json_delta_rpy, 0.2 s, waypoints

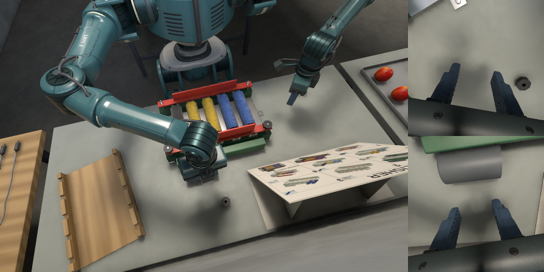R 528 -83 949, 1 -3 -100, -10 99 -3, 46. L 316 295 913, 0 0 -100, -77 63 0, 46. Base. Camera 690 -85 1491, -46 5 -89, 23 97 -7

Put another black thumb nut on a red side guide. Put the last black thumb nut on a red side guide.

{"right": {"position": {"x": 40.0, "y": 29.0, "z": -37.4}, "rotation": {"roll": -0.7, "pitch": 0.1, "yaw": 19.7}}, "left": {"position": {"x": -28.5, "y": 43.4, "z": -16.7}, "rotation": {"roll": 0.0, "pitch": 0.0, "yaw": 21.0}}, "base": {"forward": 0.0, "left": -0.3, "turn_left": 0.0}}
